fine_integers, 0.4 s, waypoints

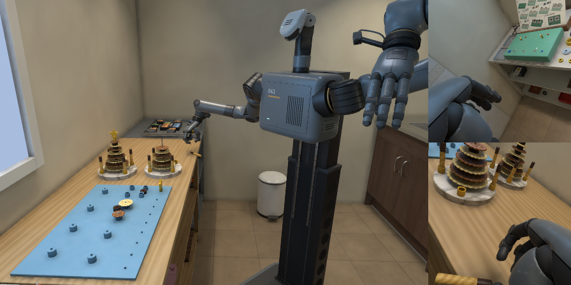R 93 -692 66, -1 24 -97, 98 -19 -6, 16, tips 17 24 107, 26 69 109, 6 44 75, -13 40 67. L 393 441 476, 0 0 -100, -94 -34 0, 96, tips 17 13 122, 29 -106 123, 6 -107 125, -18 -107 121. Base. Camera 1006 690 596, -59 -75 -30, -79 61 1
9276,-69186,6609,-22724,-18714,-2117,1609,1702,2361,10749,2595,6866,10909,560,4372,7488,-1310,4025,6689,39284,44087,47582,-25713,18027,-4,9600,1686,1264,12196,2906,-10598,12349,560,-10690,12459,-1799,-10702,12099,0,0,0

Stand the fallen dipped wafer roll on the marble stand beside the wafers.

9702,-69186,1657,-21145,-20163,-2322,1640,1701,2335,10757,2564,6887,10915,560,4379,7539,-1312,4025,6700,39305,44081,47579,-25712,18022,6,9600,1683,1263,12196,2906,-10597,12349,560,-10689,12459,-1799,-10703,12099,-10,0,7
